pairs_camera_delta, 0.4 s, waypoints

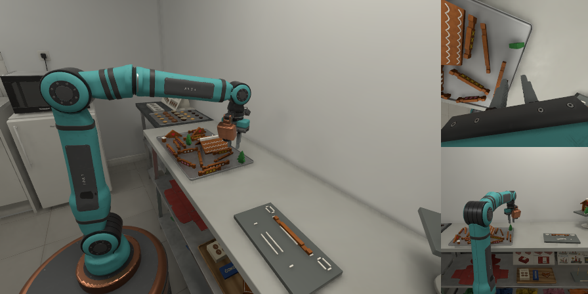R 57 -8 870, -5 91 42, 90 22 -38, 28. Camera 473, 5 -91 -42

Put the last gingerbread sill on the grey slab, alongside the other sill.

position x=-35 y=+0 z=+94 rotation rx=-0.2 ry=+12.4 rz=+6.0
